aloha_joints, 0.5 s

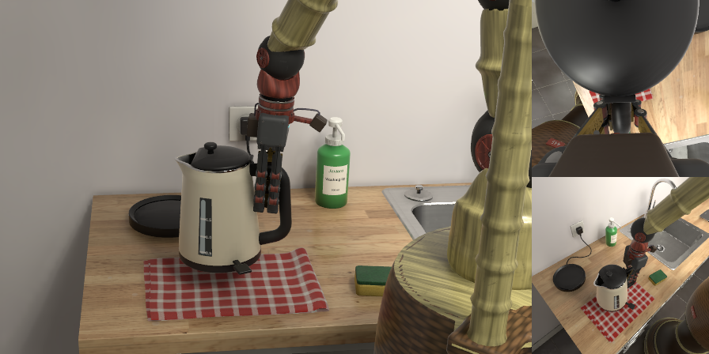R joints 13 9 39 97 5 31 -49, 536 -103 1080, 6 3 -100, 52 -85 0, 17. Torso joints 409. Camera -362 1112 1746, 55 -74 -38, -80 -60 2
[0.230, 0.157, 0.688, 1.700, 0.092, 0.547, -0.859, 0.13, 0.409]

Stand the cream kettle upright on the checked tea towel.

[0.222, 0.149, 0.757, 1.756, 0.167, 0.423, -0.924, 0.00, 0.409]
